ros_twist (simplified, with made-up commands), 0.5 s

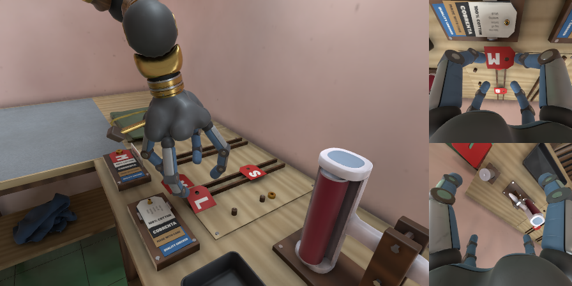R 645 -424 317, 0 0 -100, 0 100 0, 195, tips 0 -110 179, 109 0 179, 0 109 179, -109 0 179. L 479 6 72, 21 -3 -98, -75 64 -18, 85, tips 0 53 178, 54 -1 178, 0 -52 178, -50 0 178. Camera 304 -397 365, 44 77 -45, 87 -48 3

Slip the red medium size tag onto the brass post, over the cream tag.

right_twist: {linear: {x: 0.000, y: 0.000, z: 0.000}, angular: {x: 0.00, y: 0.00, z: 0.00}}
right_gripper: {position: 0.195}
right_thumb: {thumb_x: 0.000, thumb_y: 0.000, thumb_z: 0.000}
right_index: {index_x: 0.000, index_y: 0.000, index_z: 0.000}
right_middle: {middle_x: 0.000, middle_y: 0.000, middle_z: 0.000}
right_ring: {ring_x: 0.000, ring_y: 0.000, ring_z: 0.000}
left_twist: {linear: {x: -0.100, y: -0.014, z: -0.017}, angular: {x: -0.05, y: -0.01, z: 0.00}}
left_gripper: {position: 0.084}
left_thumb: {thumb_x: 0.000, thumb_y: 0.000, thumb_z: 0.000}
left_index: {index_x: 0.000, index_y: 0.000, index_z: 0.000}
left_middle: {middle_x: 0.000, middle_y: 0.000, middle_z: 0.000}
left_ring: {ring_x: 0.000, ring_y: 0.000, ring_z: 0.000}
